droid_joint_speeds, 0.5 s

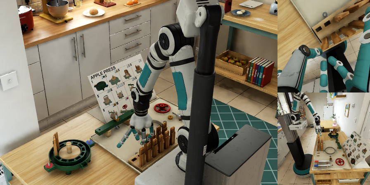R joints 15 20 132 1 29 160, 430 -98 183, 0 1 -100, -100 -7 0, 22, tips 0 -19 146, 112 -36 130, 11 16 147, -11 15 147, -111 -36 131. Torso joints 863. Base. Camera -493 864 1251, 60 -61 -52, -72 -70 0

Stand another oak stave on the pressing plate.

[0.02, 0.28, -0.02, -0.01, -0.26, 0.09, 0.86, 0.000, 0.000, 0.000, 0.000, 0.000, 0.000, 0.000, 0.000, 0.000, 0.000, 0.000, 0.000, 0.000, 0.000, 0.000, 0.000, 0.000, 0.000, 0.000]
